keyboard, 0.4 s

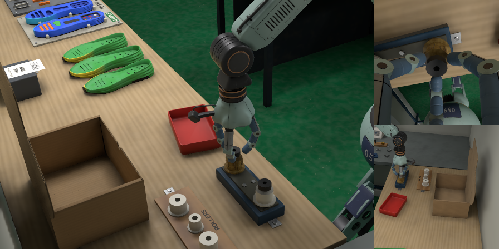R 59 784 1000, 1 100 0, 31 0 95, 35, tips 0 -25 146, 22 13 146, -22 13 147. Camera 876, -4 57 82, 100 7 0

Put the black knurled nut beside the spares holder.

> q1 x9 thumb 0 3 0 index -4 -2 0 middle 5 -3 0
